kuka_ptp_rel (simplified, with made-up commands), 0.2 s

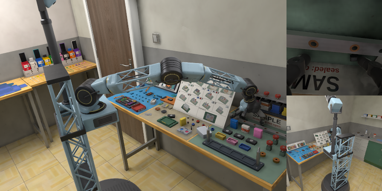R joints 40 73 31 49 -19 47 -130, 955 -397 24, 34 10 -94, -30 95 -1, 95, tips 0 -60 176, 30 121 161, 0 58 178, -30 121 161. Torso joints 555. Camera -138 -1312 851, 34 85 -41, 90 -42 -12

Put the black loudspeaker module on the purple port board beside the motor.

PTP_REL {A1 0.05, A2 0.27, A3 0.06, A4 -0.64, A5 0.03, A6 0.38, A7 -0.29}
GRIP(91.7)
SET_thumb({thumb_x 0.0, thumb_y 1.3, thumb_z 0.0})
SET_index({index_x 0.0, index_y 1.7, index_z -0.9})
SET_middle({middle_x 0.0, middle_y -1.0, middle_z -0.1})
